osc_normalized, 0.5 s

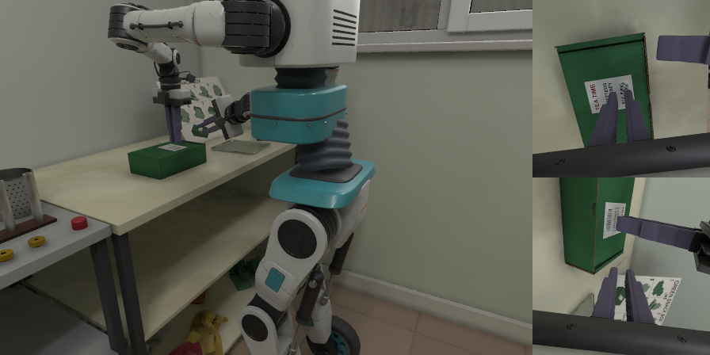R 438 -78 909, 91 -20 -37, 38 -1 93, 13. L 506 -12 880, 1 0 -100, -100 3 -1, 12. Base. Camera -336 837 1143, 47 -82 -33, -87 -50 -1

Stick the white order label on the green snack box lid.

[0.000, 0.000, 0.000, 0.000, 0.000, 0.000, 0.17, 0.007, 0.055, 0.130, 0.000, 0.000, 0.000, 0.19, 0.000, 0.000, 0.000]
